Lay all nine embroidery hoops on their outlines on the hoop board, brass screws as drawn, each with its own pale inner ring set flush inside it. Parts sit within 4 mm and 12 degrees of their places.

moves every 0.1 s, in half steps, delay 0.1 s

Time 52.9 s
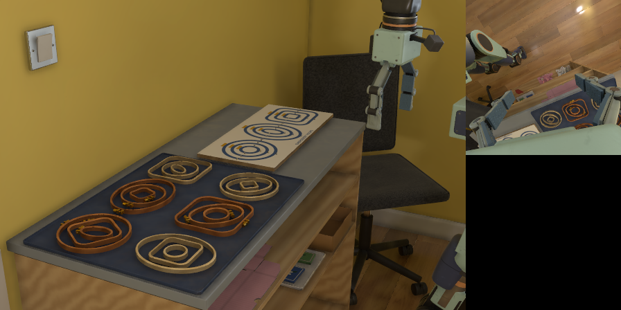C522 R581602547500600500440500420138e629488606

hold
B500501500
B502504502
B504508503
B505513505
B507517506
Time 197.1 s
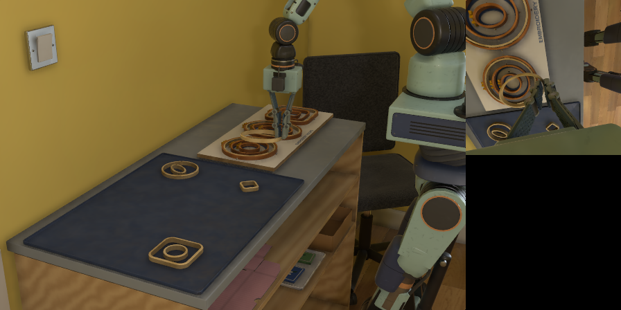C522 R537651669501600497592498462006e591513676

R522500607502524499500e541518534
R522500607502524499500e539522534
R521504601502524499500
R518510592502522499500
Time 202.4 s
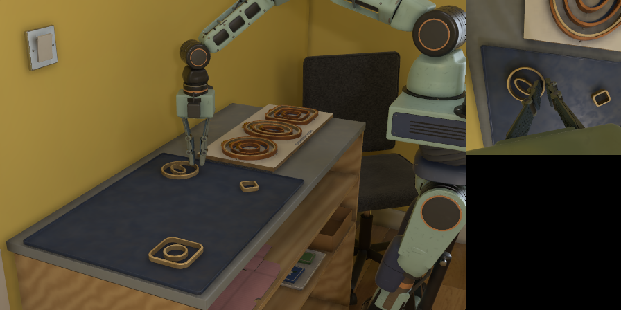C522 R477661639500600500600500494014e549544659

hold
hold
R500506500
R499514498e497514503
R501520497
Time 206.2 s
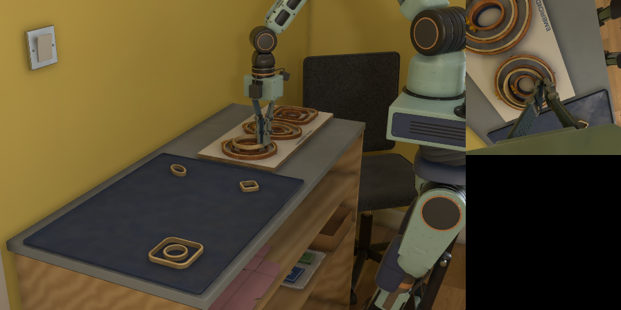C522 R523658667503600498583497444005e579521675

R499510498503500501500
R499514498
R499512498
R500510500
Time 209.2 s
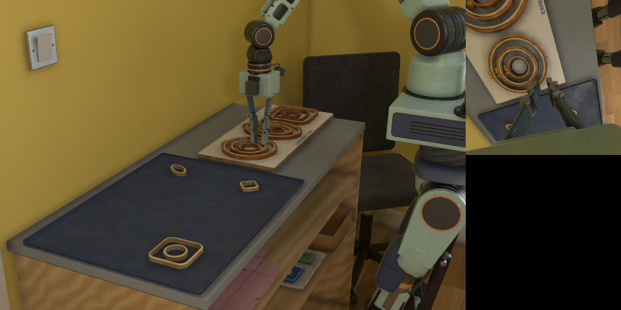C522 R518652650502600499589498454019e574517667

R470498398498480501500
R470500398500480500500
R470500398501480502500e457510461
R469500396499478503500e457514461
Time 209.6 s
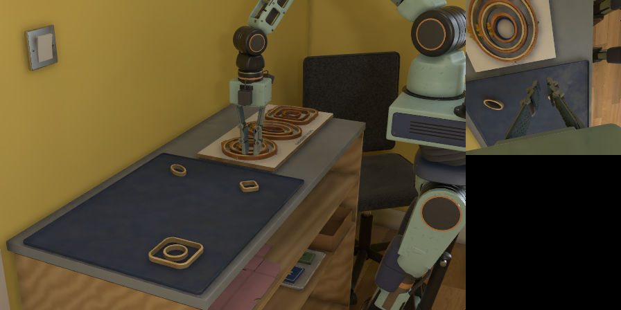C522 R512651628502600499595498468019e564518658

R470500398498478501500e456516457
R470500400500480500500e456518452
R469500396498480501500
R470500398499478503500
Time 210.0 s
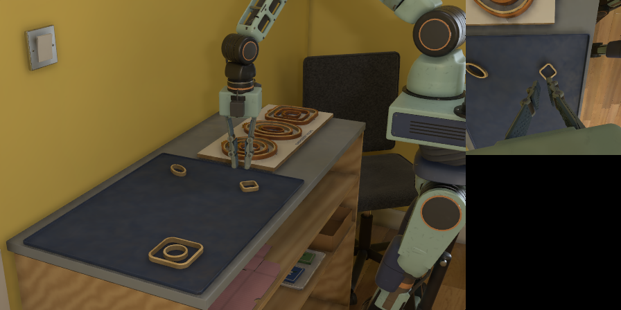C522 R505651606502600499599498483019e555522648

R470500398499478503500
R472500397501480502500
R470500398500480500500
R470500398500478500500
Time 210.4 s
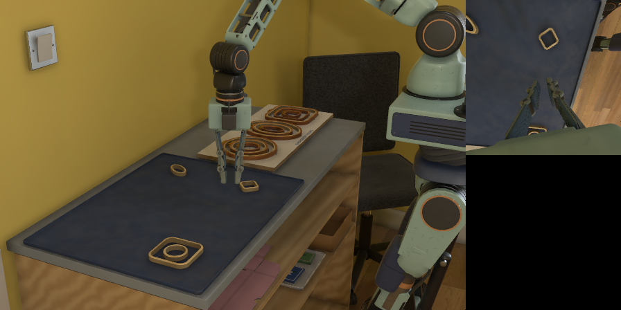C522 R499651584501600500600499499019e546527635

R470500400499480503500e468536444
R470500400499480503500
R470500398499480503500
R470502398499478503500
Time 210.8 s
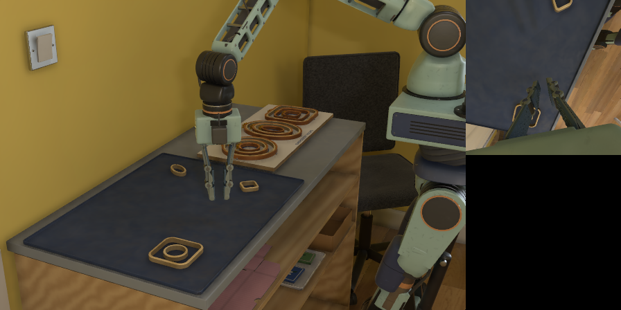C522 R493651562501600499599499515019e540536621

R470504400501478502500
R473512407501482502500
R476522419499484503500
R482530441499488503500
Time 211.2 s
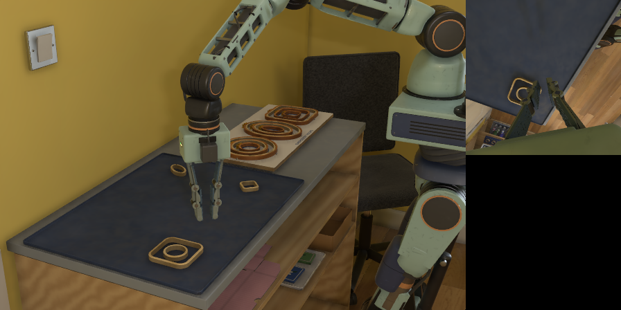C522 R487654542501600500596499529019e536546605

R488536462499492503500
R493532481
R497522493e495522498
R499510498e496510501
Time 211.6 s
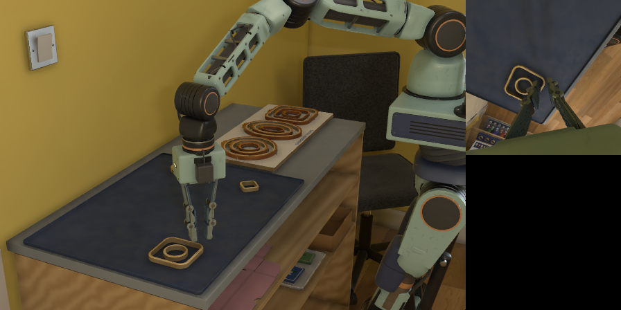C522 R485660536500600500595500533019e535553599

R500504500500500500500e499504503
hold
hold
hold
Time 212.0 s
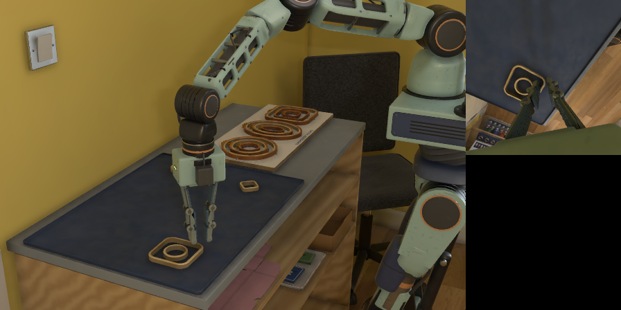C522 R485661536500600500595500533019e535554599

hold
R500508500
R500516500500498500500
R500520500
R500518500
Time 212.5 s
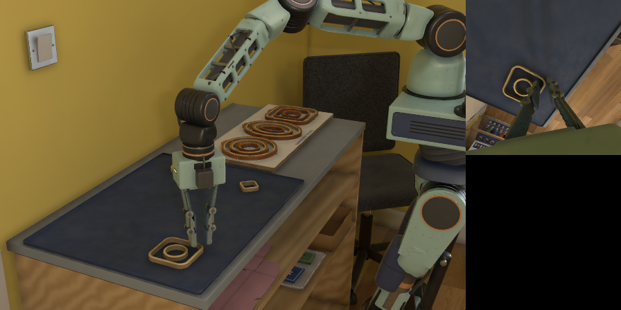C522 R485664536500600500594500533019e535555599

R501514502
R501508502
R500504500
hold
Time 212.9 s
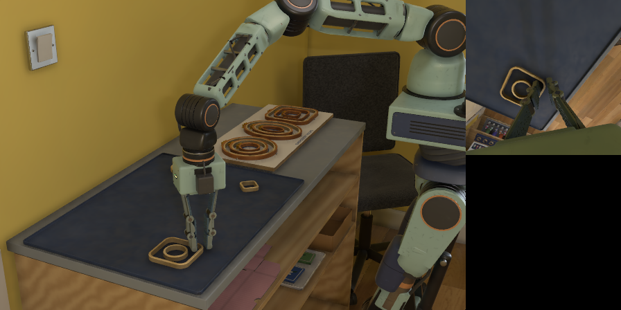C522 R485666537500600500594500533019e534557599

hold
R500498500500500500481
hold
hold
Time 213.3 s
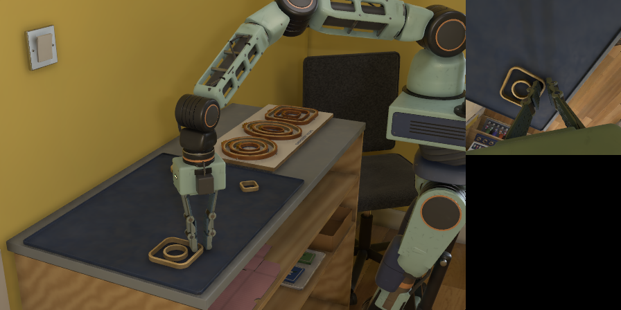C522 R485666537500600500594500533010e534557599

hold
hold
hold
R500486500
R501470502
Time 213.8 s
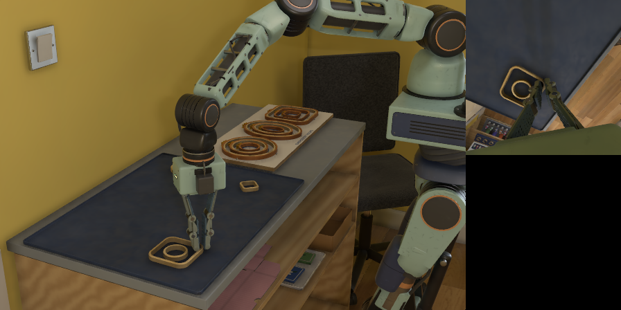C522 R485665537500600500594500533009e534556599

R506450515500504500500
R512440536499508498500
R521448567499514498500
R530468591499520498500
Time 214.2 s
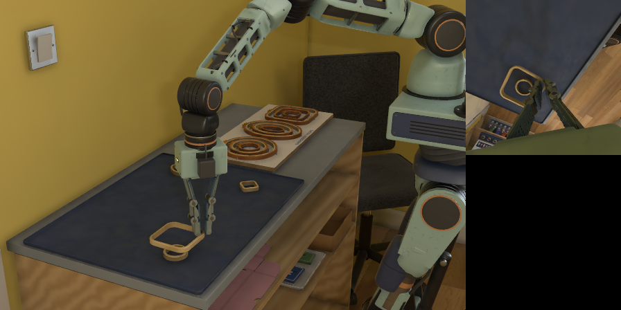C522 R487655542500600499596500530009e536544607

R537486602499524498500e519444583
R537494603501524497500e522454579
R535498604501524497500
R535498604501524497500
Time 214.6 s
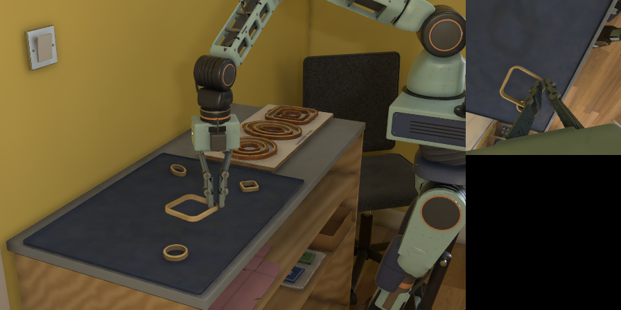C522 R495652564500600499599500513009e541532625

R537500603499522498500
R537500603499522498500
R536500606501524497500e539468562
R535500604501524497500e540472560
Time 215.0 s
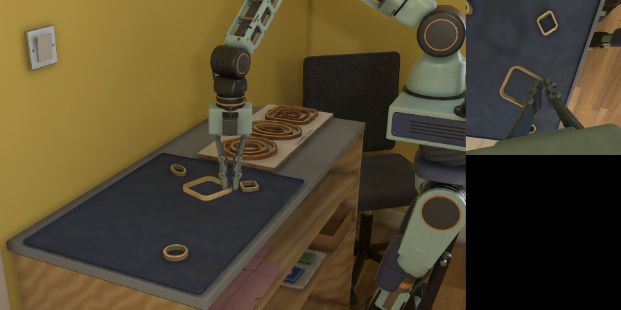C522 R502651586500600498600500495009e549524638

R535500604501524497500e543472556
R535500604500522500500e544474554
R536500606500524500500
R537500603501524497500
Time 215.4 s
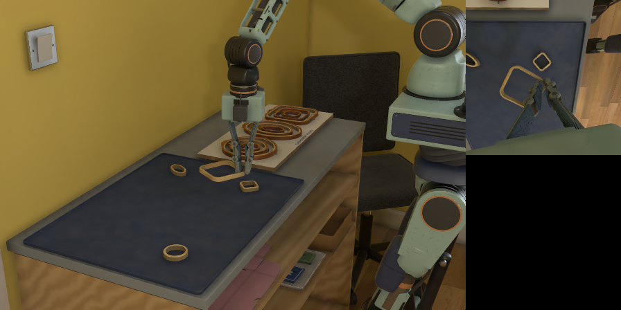C522 R510652609500600498597500478009e559518650

R537500602501522497500
R535500604501522497500
R536500606499524498500
R536500606500524500500
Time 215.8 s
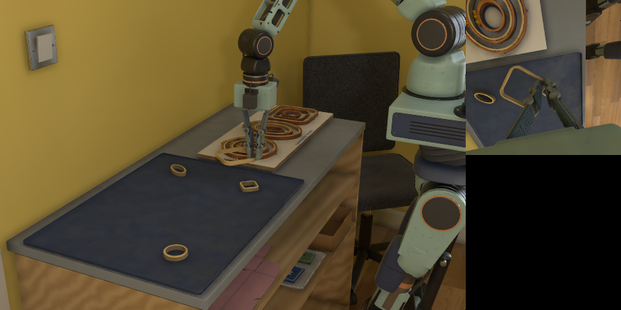C522 R518651631501600498592498461009e570514660

R537500603502524499500e551494545
R537500603502524499500e551498545
R535502604502522499500
R535500604500522500500
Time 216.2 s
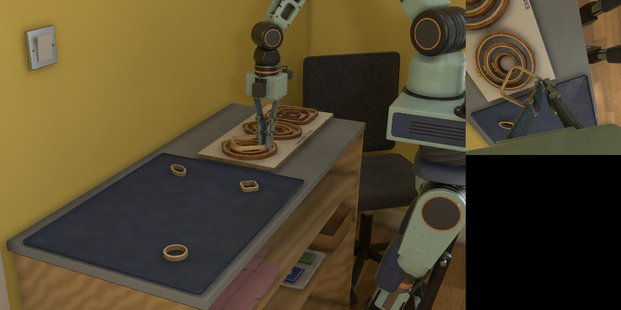C522 R526651654501600498583499445009e581513669

R537500603499524498500
R538500605501524497500
R535500604502524499500
R535500604502524499500
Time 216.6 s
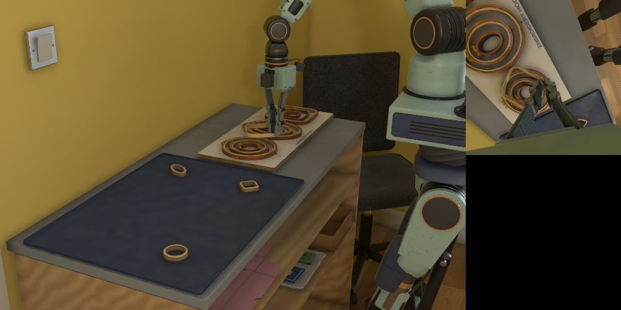C522 R533651677501600498573498431009e591515677

R538500605500524500500
R537500603500522500500e545520534
R535500604502522499500e541524534
R535500604502524499500e535524530
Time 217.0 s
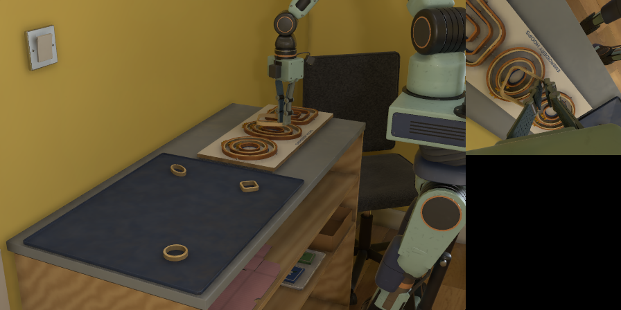C522 R541651699501600497560497420009e601519684

R537500603502524499500
R537502602502524499500
R533504597502522499500
R532510590500520500500
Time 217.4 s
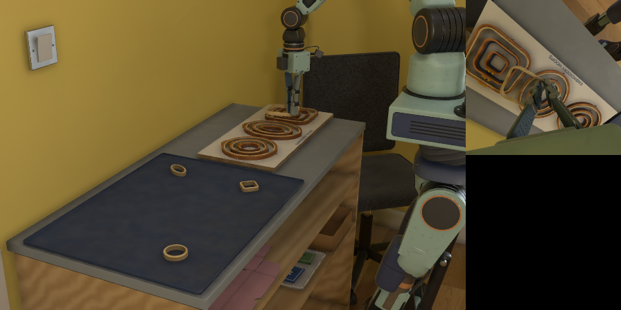C522 R549652722501600497544497410009e606526690

R526516574500516500500
R519520555502512499500
R510522532
R506520515502504499500
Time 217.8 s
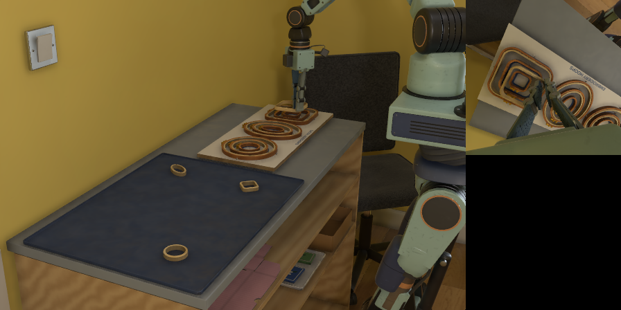C522 R554655736501600497534496406009e607533694

R502512506
hold
hold
hold
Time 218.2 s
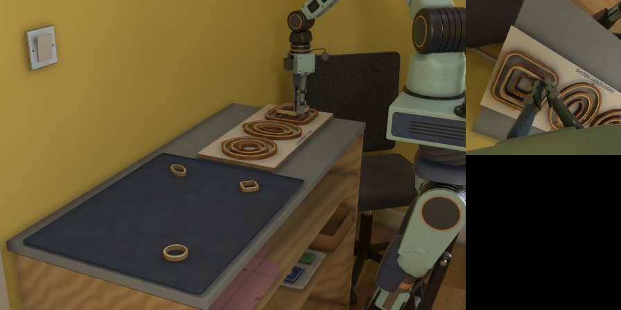C522 R554657737501600497533497406009e607534694

hold
R500506500500496500500
R498510501500494500500
R498512501
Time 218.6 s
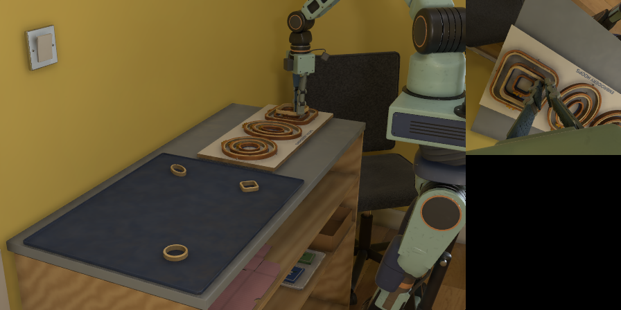C522 R554659737501600497535497406009e607535695

R500512500
R500510500
R500508500
R500506500
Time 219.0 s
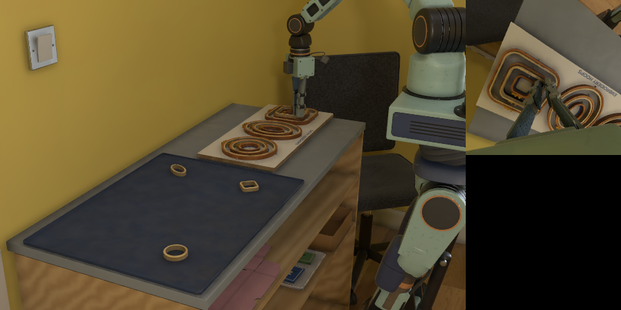C522 R554661737501600497535497407009e606536695

R502506499
hold
R500500500500500500510
R500500500500500500507
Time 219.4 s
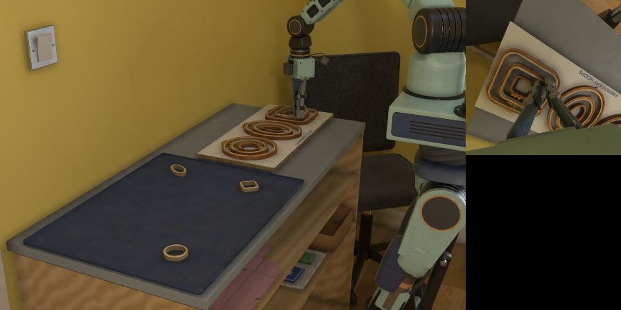C522 R554661737501600497535497407010e606536695

hold
hold
hold
hold
R500486500
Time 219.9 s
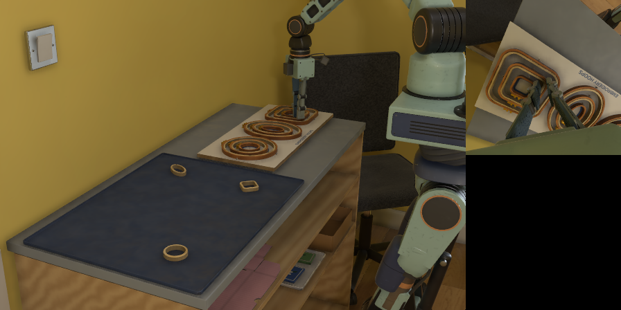C522 R554661737501600497535497407016e606536695

R499470496
R490460474500502500500
R478460448500504500540
R466470423500506500540e489454472
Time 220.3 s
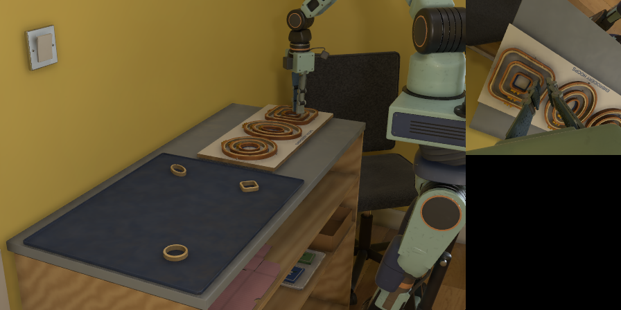C522 R552654732501600498534497406017e606529692

R462482407498508501540
R460492400498508501537
R460498400500508500500
R459500398500506500500
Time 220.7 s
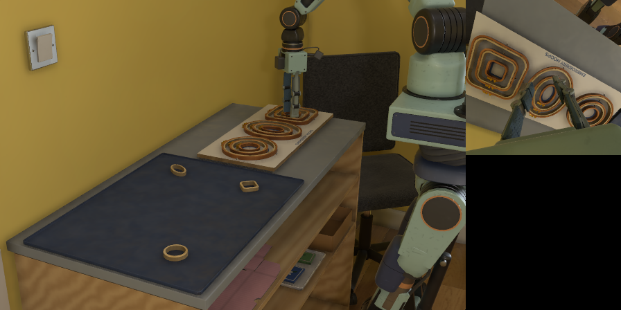C522 R543652711500600498528498404060e600520685

R458500401500506500500
R458500401498508501500
R460500400497508499500
R461500399497508499500e456484463
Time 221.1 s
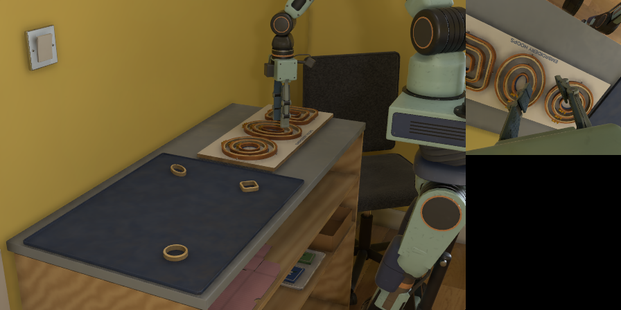C522 R535652689501600498523498403060e590515676

R460500400500508500500e457486461
R460500400500508500500
R458500401500508500500
R460500400498506501500
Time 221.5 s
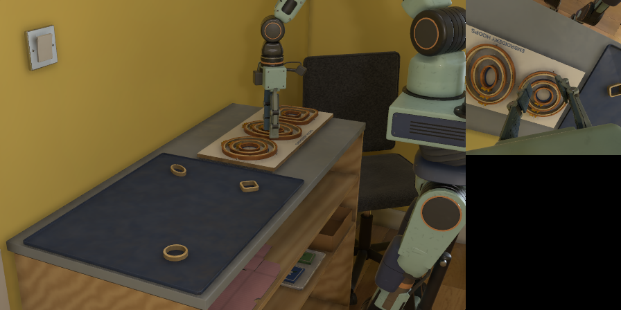C522 R526651667501600498517498401060e579512666

R459500398498506501500
R460500400500508500500
R460500400500508500500
R460500400498508501500
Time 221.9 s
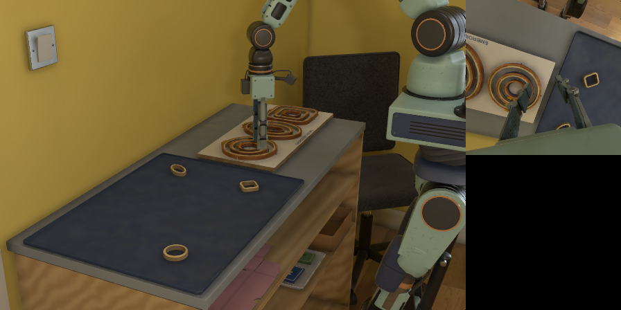C522 R517652645501600498511498401060e569511654

R460498402498508501500e461506453
R460500400500508500500e462508450
R457500399500506500500
R459500398500506500500
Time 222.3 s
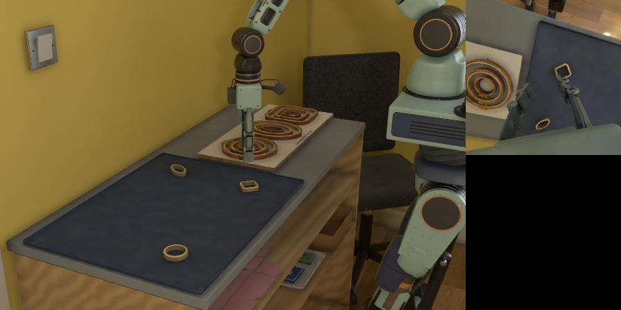C522 R509652623501600498506498400060e560513643

R460500402501508502500
R459500398499508503500
R460500400498508501500
R460500400500508500500
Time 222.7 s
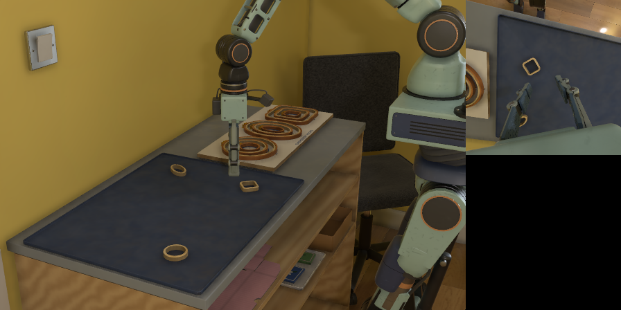C522 R500651602501600498500498400060e553516629

R460500400501508502500
R459500398499508503500e472530444
R459500398498508501500e473534446
R458500401500506500500e475536441
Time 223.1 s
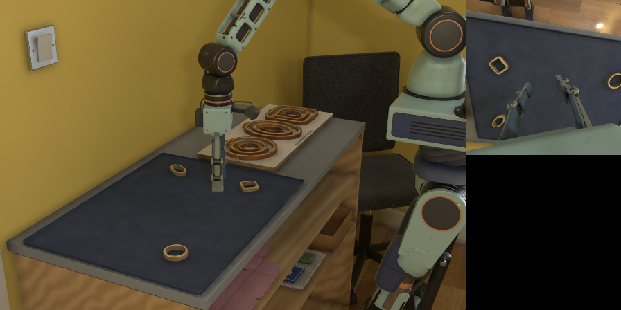C522 R492651580501600499494499400060e546523616

R459500398501506502500e478540436
R460500400501508502500
R460500400499508503500
R460502402499508503500
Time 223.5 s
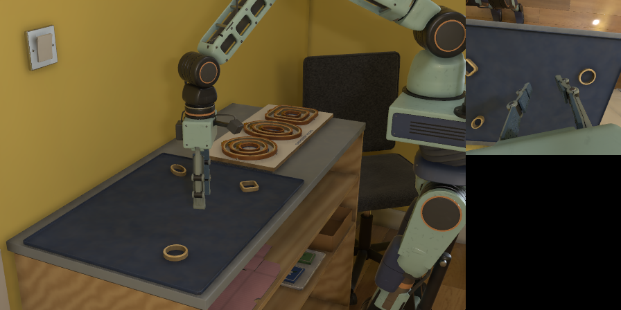C522 R483651558500600499488499401060e542532602

R460504400498508501500
R462510405500506500500
R467518418501506502500
R474528437
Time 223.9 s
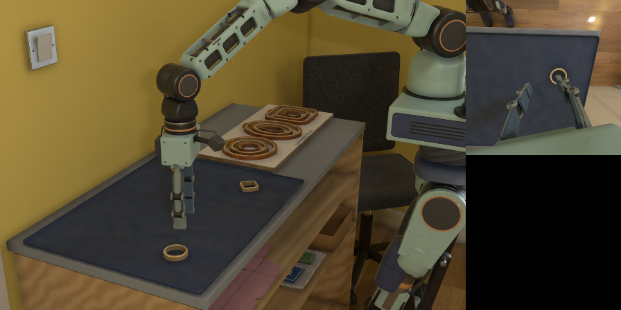C522 R475654538501600500483500401060e539548586

R482534458499504503500
R489532476
R494526490
R497514499
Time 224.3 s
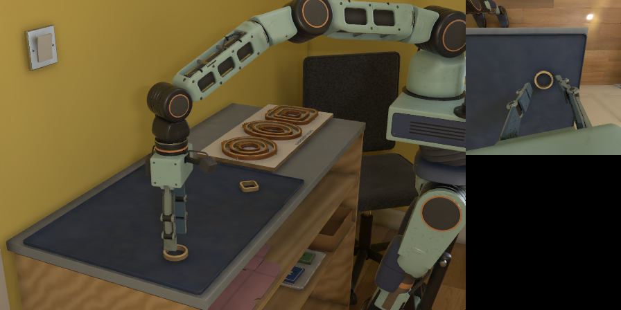C522 R473660532501600499481499402060e539559580

hold
hold
hold
hold
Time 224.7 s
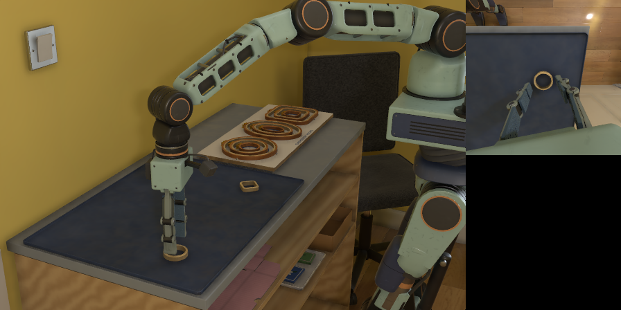C522 R473661532500600499481499402060e539559580

R500508500
R499514498
R499518498
R500516500
R503516501
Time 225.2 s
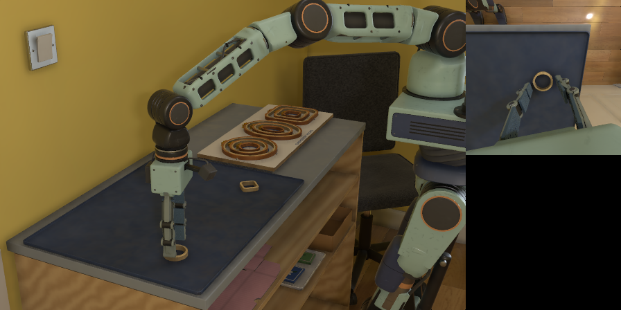C522 R472664532500600499481499402060e539562580

R500510500
hold
hold
hold
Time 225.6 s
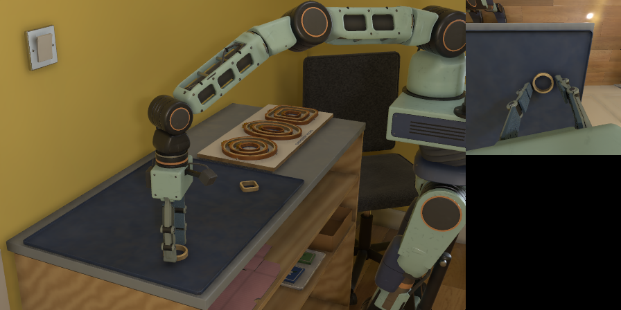C522 R472665532500600499481499402060e539563580

R500500500500500500460
R500500500500500500460
R500500500500500500460
R500500500500500500460
R500500500500500500490
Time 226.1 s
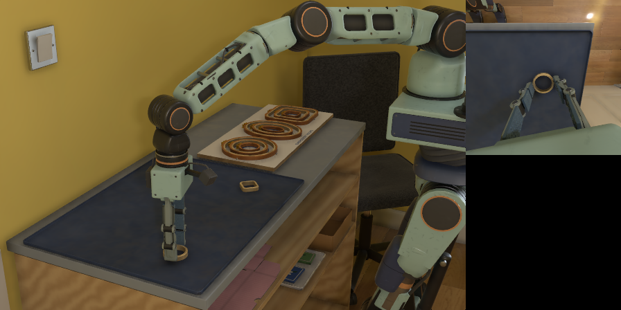C522 R472665532500600499481499402050e539563580

R500500500500500500490
R500500500500500500490
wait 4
R500488500
R501472502
R505452513
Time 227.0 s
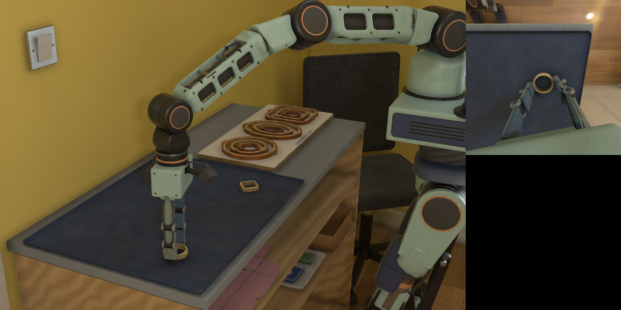C522 R472662532500600499481499402050e539560580

R510442532500502500500
R518448564500504500500e499414560
R525466589499506498500
R530484600499506498500
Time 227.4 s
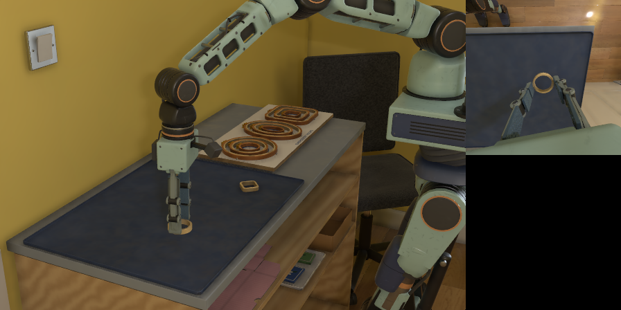C522 R476652544499600499479499402050e540542592

R528494603501506497500
R531498604501506497500
R531500604501506497500
R531500604500506500500
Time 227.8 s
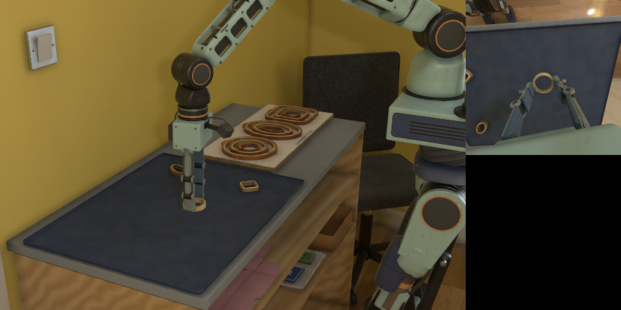C522 R482652567499600499474499403050e543530606

R530500602500506500500
R529500604501506497500
R528500603501506497500e517474562
R529500604501506497500
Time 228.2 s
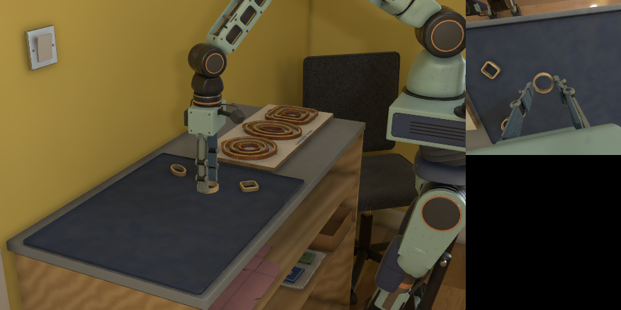C522 R489652589499600499470499405050e547522619

R531498604500506500500
R530500602500506500500
R531500604502506499500
R528500603501506497500
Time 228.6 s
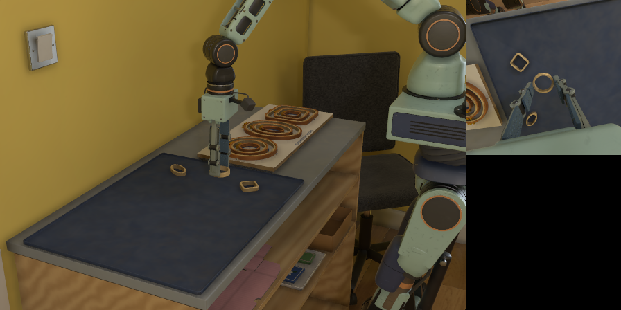C522 R495651611499600499466499406050e552517631

R528500603501506497500
R530500602500506500500
R530500602500506500500e531492559
R531500604502506499500e531496559
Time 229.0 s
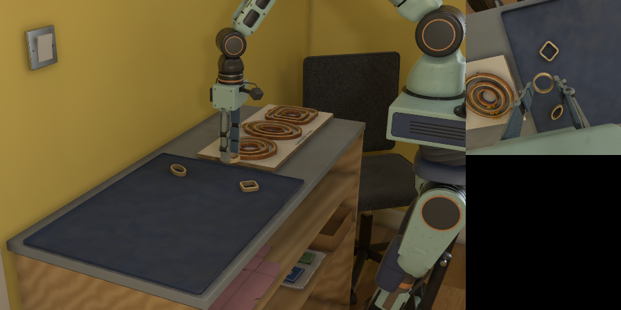C522 R502651634499600499461499408050e559514643

R528500603502506499500e530498555
R530500602500506500500e530500551
R530502602500506500500
R528506596
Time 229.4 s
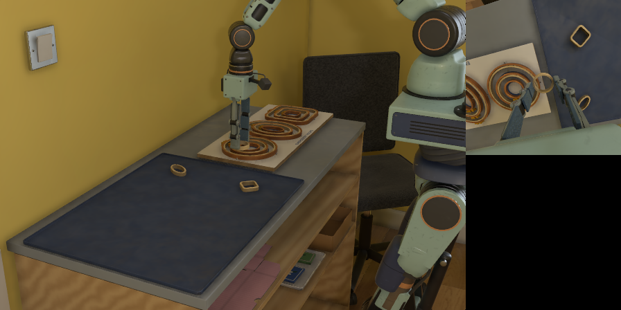C522 R508652656499600499457499410050e565514655

R525510587502504499500
R520514569502506499500
R516518552
R510522531
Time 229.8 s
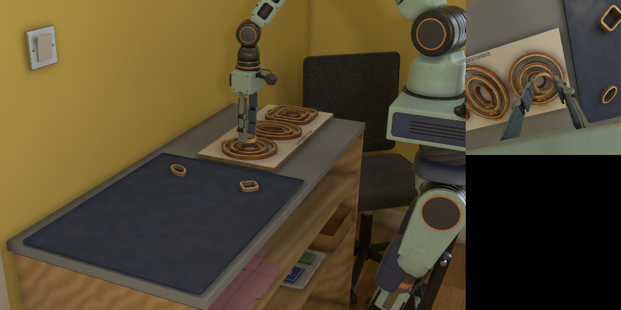C522 R512654671500600499455499411050e569517662

R504520516
R500512506
hold
hold
